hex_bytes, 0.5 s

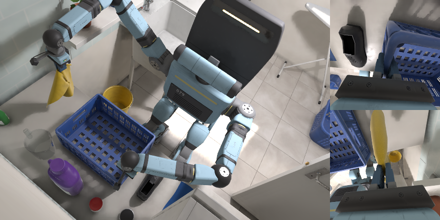R -312 906 721, 1 100 0, -78 1 62, 8. L 44 1101 301, 0 100 0, -82 0 58, 10. Camera 2107, 17 84 51, 98 -20 0

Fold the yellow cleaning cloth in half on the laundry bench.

82E3F05347EE80A796FFF800801800800800800FFF
